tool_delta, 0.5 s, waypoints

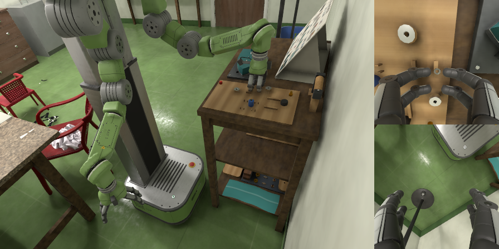R -360 793 432, 0 100 0, 90 0 44, 126, tips 18 -74 147, 18 74 147, -18 74 147, -18 -74 147. L 232 612 864, 0 100 0, 45 0 89, 19, tips 19 18 130, 18 -18 130, -18 -17 131, -18 17 131. Base. Camera 1483, -9 67 73, 99 14 0

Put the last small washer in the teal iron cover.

R500500500t500500500i500500500m500500500r500500500 L500500500500500500484t500492500i500509500m500509500r500491500 B500500500
